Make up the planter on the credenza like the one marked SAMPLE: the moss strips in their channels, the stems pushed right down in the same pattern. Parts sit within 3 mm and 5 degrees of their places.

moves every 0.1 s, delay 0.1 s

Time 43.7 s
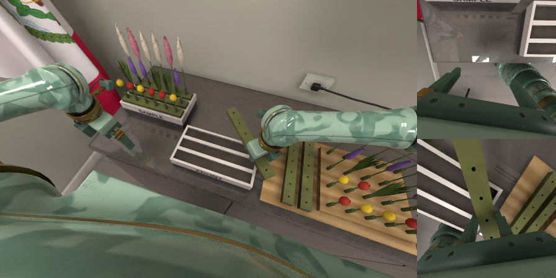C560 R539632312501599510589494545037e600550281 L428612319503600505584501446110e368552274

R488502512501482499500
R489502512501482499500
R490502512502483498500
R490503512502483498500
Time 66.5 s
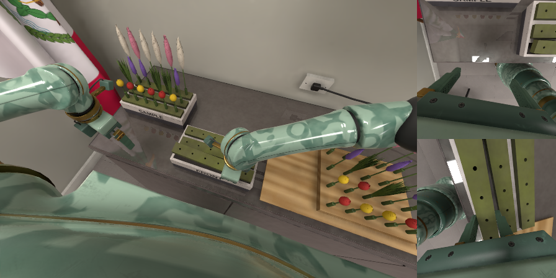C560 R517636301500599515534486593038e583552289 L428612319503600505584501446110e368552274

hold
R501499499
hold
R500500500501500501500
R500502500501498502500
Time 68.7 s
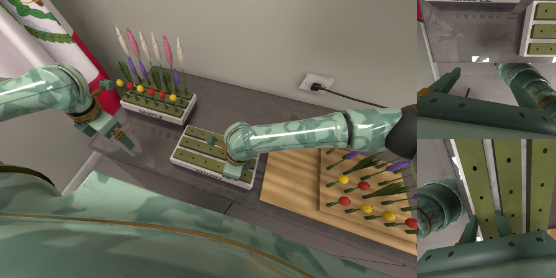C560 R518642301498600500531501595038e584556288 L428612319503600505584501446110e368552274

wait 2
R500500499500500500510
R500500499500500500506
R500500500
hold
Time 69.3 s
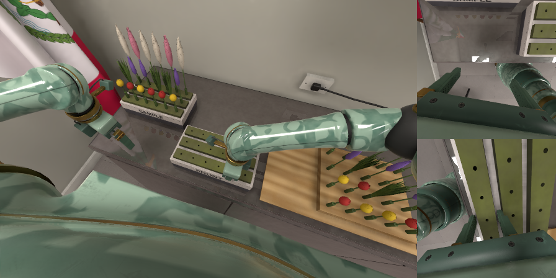C560 R518642301498600500531501595043e583556288 L428612319503600505584501446110e368552274

hold
R500494499
R500485499
R503477499500504500500
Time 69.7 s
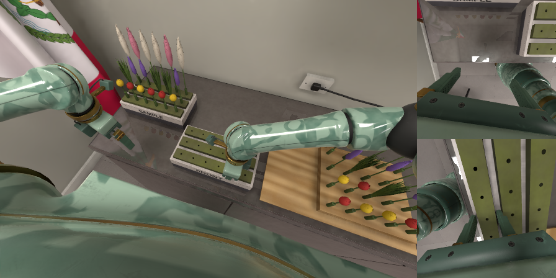C560 R518641301498600500531501595044e584555288 L428612319503600505584501446110e368552274

R507470498500511500500
R514470497501515501500
R522475495501517502500
R530480494502517503500
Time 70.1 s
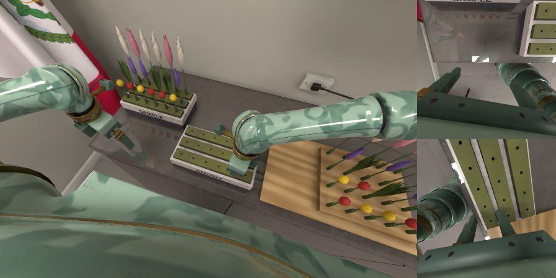C560 R522628300497600502546500589044e589546288 L428612319503600505584500446110e368552274

R537483493502517504500
R542487491503517504500
R546490491504517504500
R549492491504517504500
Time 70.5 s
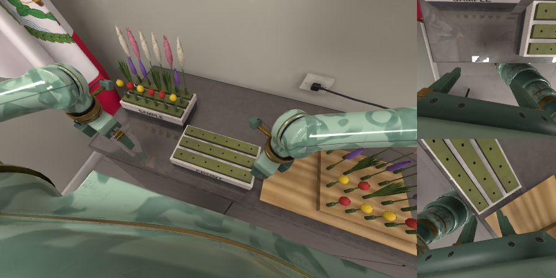C560 R539621297492599508568500573044e606540278 L428612319503600505584500446110e367552273

R551493490504517504500
R551495491504517503500
R549498492505517503500
R547500493505517502500
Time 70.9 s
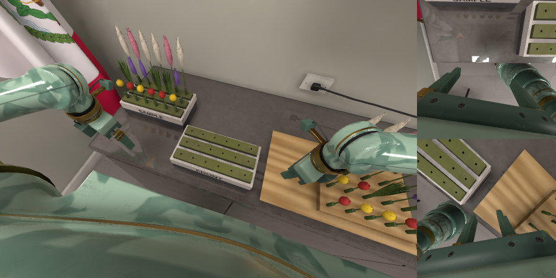C560 R561619293489598517585501553044e625539255 L428612319503600505584500446110e367552274

R544501493504517502500
R541502495504517501500
R538503496504517500500
R535504496504518501500
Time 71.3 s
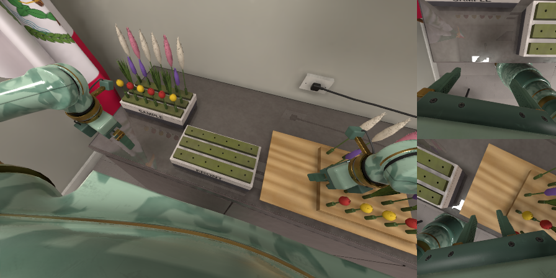C560 R581620291492596526596500529044e634540232 L428612319503600505584500446110e367552274

R532504497504518501500
R530506498503517500500
R528508499503517499500
R526509500503518499500
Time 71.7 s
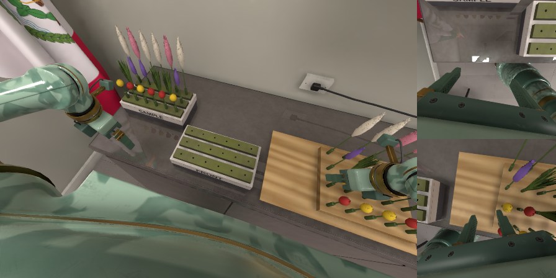C560 R595622290499595532600500502044e635541220 L428612319503600505584501446110e367552274

R525512500501519500500
R523517502500518500500
R520524505500516500500
R513524506501511500500e499506515
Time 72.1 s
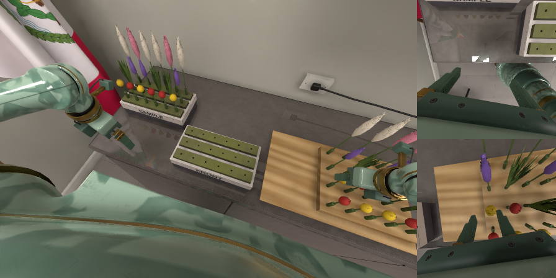C560 R605629291509594533597500475044e635542218 L428612319503600505584501446110e367552274

R506520505501506500500
R501512503
R500505501
R500500500500500499500
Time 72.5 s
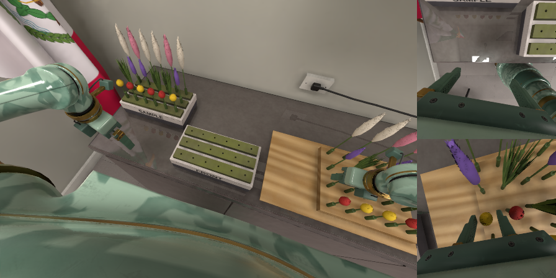C560 R608637292511594533594501467044e634545223 L428612319503600505584501446110e367552274

R500499500
R499499500500500500478
hold
R500500500
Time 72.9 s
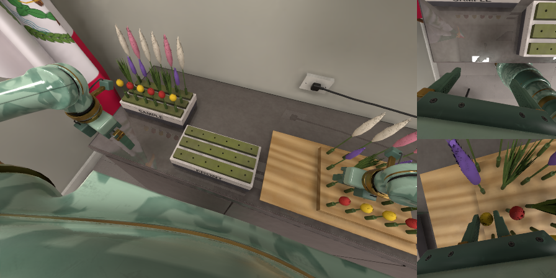C560 R608636292512594533594500467026e634545224 L428612319503600505584501446110e367552274

hold
hold
R500494500
R500484499
R499474499
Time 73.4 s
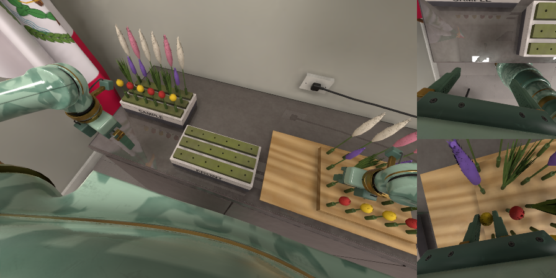C560 R608636292512594533594500467026e634545223 L428612319503600505584501446110e367552274

R497466500499499500500
R486465503499495500500
R472469505500490500500
R459476508500486500500
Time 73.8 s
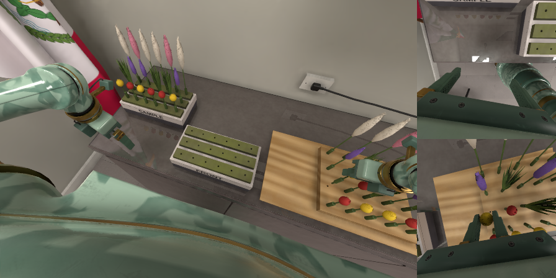C560 R605622293510594533595500470026e635541219 L428612319503600505584501446110e367552274

R451481510500483500500e498494530
R446488511500481500500e495494540
R444492511500481500500
R444495511500482500500
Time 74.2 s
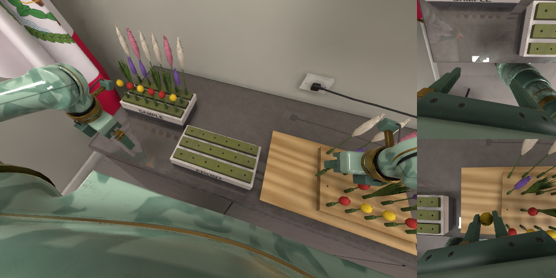C560 R585614297503594534600499494026e634538232 L428613319503600505584501446110e367552274

R444497511500482500500
R443499511500482501500
R445501510500483501500
R444502510500483501500e470502547
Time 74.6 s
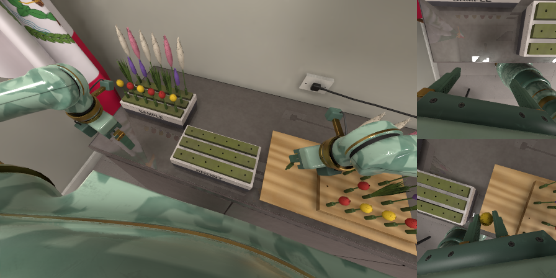C560 R560613302493594534598499521026e626539254 L428613319503600505584501446110e368552274

R445501511500483500500
R445500510500483500500
R444501509500484501500
R445501509500484501500
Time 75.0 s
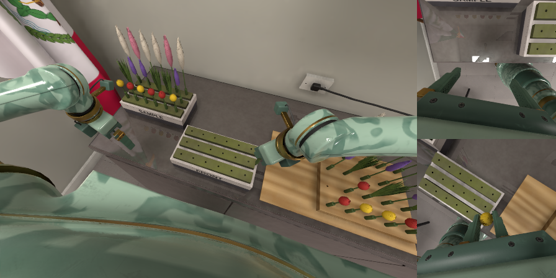C560 R535613306485594530589499546026e611540274 L428613319503600505584501446110e368552274

R444501510500484500500
R445501510500484500500
R445501509501483501500
R446501510501483501500
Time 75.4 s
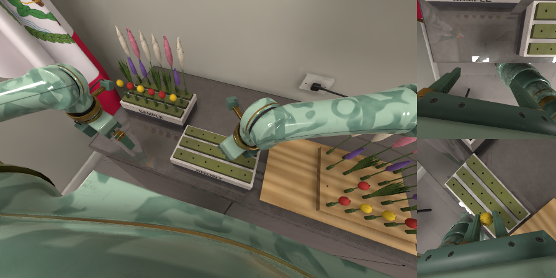C560 R510614310478594525575500566026e592543287 L428613319503600505584501446110e368552274

R446501511500483501500
R446502511500484501500
R449502511501488500500
R458501509501493500500
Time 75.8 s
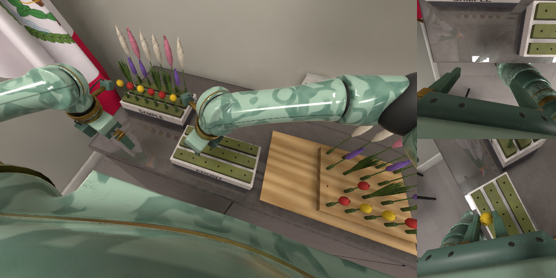C560 R486615315472594518555500583026e572546294 L428613319503600505584501446110e368552274

R471500506500497501500
R486501504
hold
R501500501
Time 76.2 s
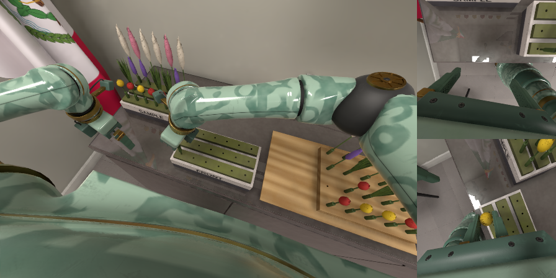C560 R472616317470594517549500587026e559548295 L428613319503600505584501446110e368552274

hold
hold
R500501500
R500502500
R500504500
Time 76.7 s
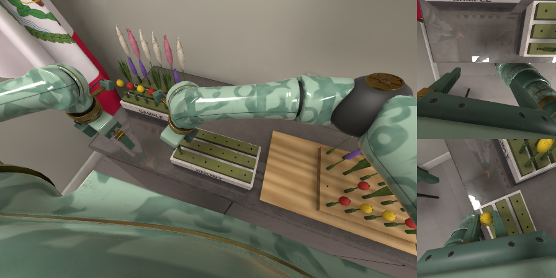C560 R472616318470594517550500587026e558549295 L428613319503600505584501446110e368552274

R501505500
R501505500
R501505500
R500505500
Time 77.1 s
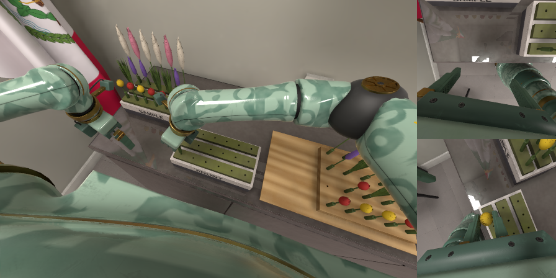C560 R473618318470594517550500587026e558550295 L428613319503600505584501446110e368552274

R500505499
R500504499
R500504499
R500505500
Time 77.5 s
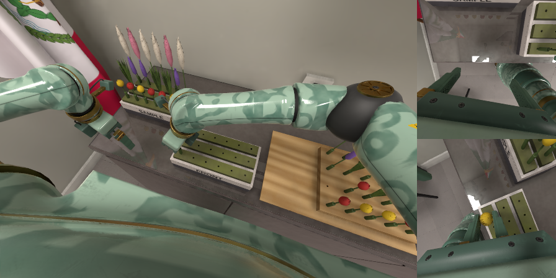C560 R473620318470594517550500587026e558552294 L428613319503600505584501446110e368552274

R500505500
R501505499
R501505499
R500504500
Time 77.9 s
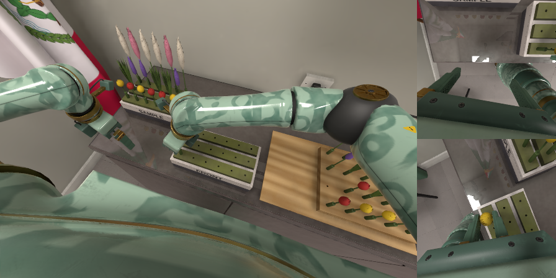C560 R473623318470594517550500587026e558553294 L428613319503600505584501446110e368552274

R500500500
hold
hold
hold
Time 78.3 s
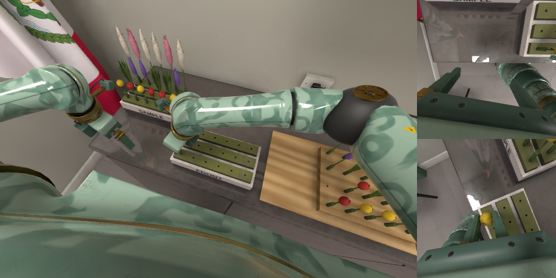C560 R472623318470594517550500587026e558553294 L428613319503600505584501446110e368552274

hold
hold
R501500500500500500522
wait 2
R500499499
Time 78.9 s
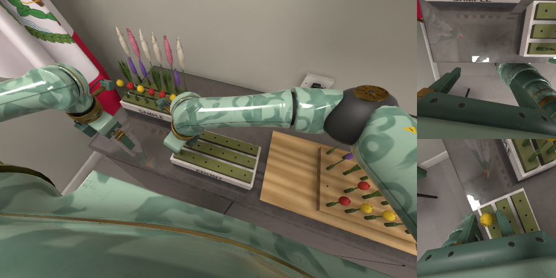C560 R473623318470594517550500587048e558553294 L428613319503600505584501446110e368552274

R503499497
R511499495
R524498491500501500500
R537497486500504500500
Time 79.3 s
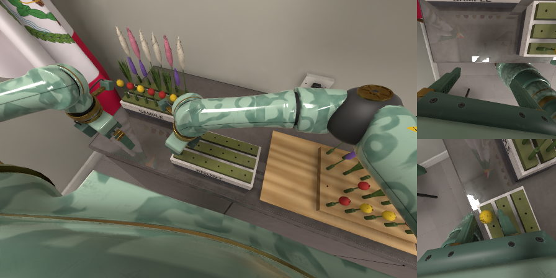C560 R475623317470594517550500587048e561553294 L428613319503600505584501446110e368552274

R546497483500507500500
R550496484500510500500
R552496486500513499500
R553496488500515499500
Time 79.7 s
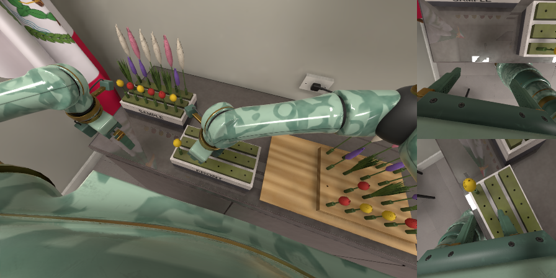C560 R494621310472594520558500581048e579550291 L428613319503600505584500446110e368552274

R554496489500517500500
R554496489499517500500
R554496490499517500500
R554497490500518500500
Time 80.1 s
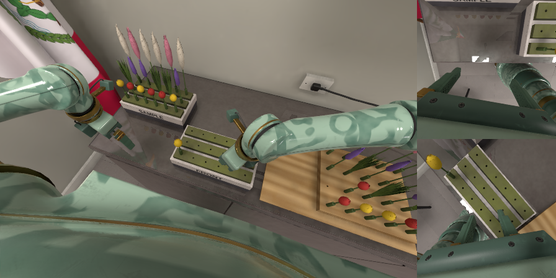C560 R517620305477594526576500565048e598547283 L428613319503600505584500446110e367552274

R554497489500518499500
R554497489500518499500
R554498490500518500500
R554498490500518500500
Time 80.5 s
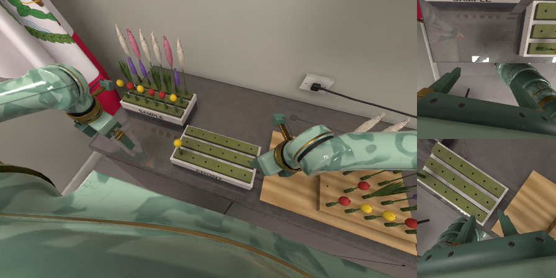C560 R540618301485594531591500542048e616545268 L428613319503600505584500446110e368552274

R555498489499518499500
R554499488499517499500
R554501488500517500500e520493450
R554504487500517500500
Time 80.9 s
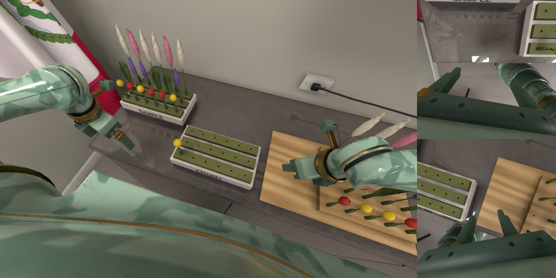C560 R564617296494594534599500517048e629543247 L428613319503600505584500446110e368552274

R552507485500517500500
R552511484500518499500
R548515483500517499500
R544519481500517500500
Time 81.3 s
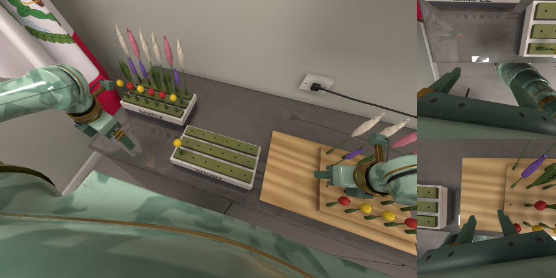C560 R588621290503594534600500491048e634542225 L428613319503600505584501446110e367552274

R534523478500514500500
R520527477500510499500
R508526479500507499500
R499520485
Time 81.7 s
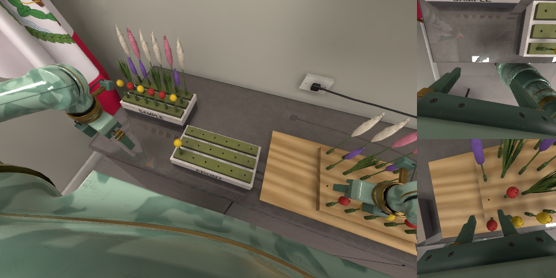C560 R602631281510594533595500470048e634543213 L428613319503600505584501446110e367552274

R496512491500501500500
R498504496
hold
hold
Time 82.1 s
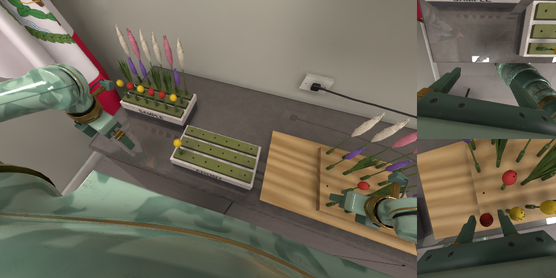C560 R602637276512594532594500467048e634545212 L428613319503600505584501446110e368552274

R499500500500500500473
hold
hold
hold
